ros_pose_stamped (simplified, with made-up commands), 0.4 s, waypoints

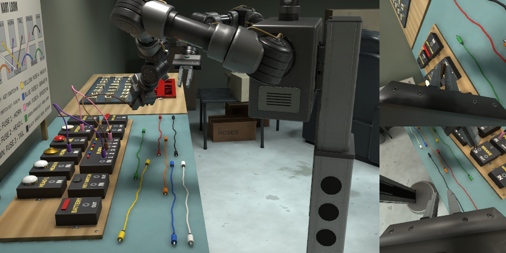R 459 -188 180, -4 64 -77, 100 6 0, 23. L 585 0 133, 58 -38 -72, -58 43 -69, 11. Base. Camera -104 1410 536, 31 -90 -30, -95 -32 -1
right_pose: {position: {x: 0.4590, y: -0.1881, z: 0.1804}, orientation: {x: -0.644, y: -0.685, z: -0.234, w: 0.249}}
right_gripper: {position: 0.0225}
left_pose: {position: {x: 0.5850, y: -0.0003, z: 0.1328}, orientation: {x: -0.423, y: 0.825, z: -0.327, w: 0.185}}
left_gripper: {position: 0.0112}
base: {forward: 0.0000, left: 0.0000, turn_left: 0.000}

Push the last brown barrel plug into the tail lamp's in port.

right_pose: {position: {x: 0.4591, y: -0.1885, z: 0.1805}, orientation: {x: -0.644, y: -0.685, z: -0.234, w: 0.248}}
left_pose: {position: {x: 0.6018, y: 0.0451, z: 0.1642}, orientation: {x: -0.377, y: 0.839, z: -0.152, w: 0.361}}
left_gripper: {position: 0.0000}
